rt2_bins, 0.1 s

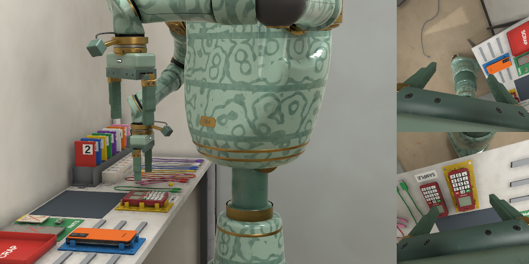R 113 -352 108, -1 0 -100, 74 68 0, 110. L 441 135 360, 0 0 -100, 0 -100 0, 110. Base. Camera 1001 1070 503, -60 -78 -16, -79 61 0

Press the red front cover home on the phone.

0 128 128 128 128 128 128 0 128 128 128 128 128 128 0 128 128 128
